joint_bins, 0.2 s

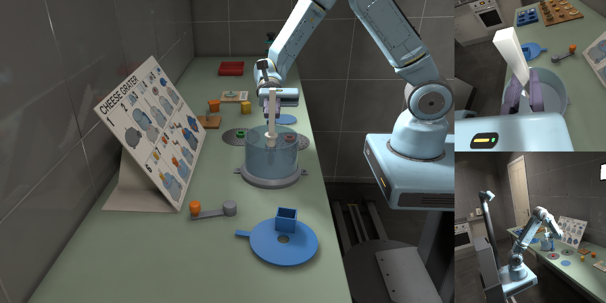R joints 13 33 18 115 56 82 11, 518 190 173, 1 97 -23, 100 -1 1, 15. Torso joints 486. Base. Camera 530 1034 536, 10 -87 -49, -99 -9 -4

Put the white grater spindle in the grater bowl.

128 132 128 129 130 126 124 18 128 128 128 128
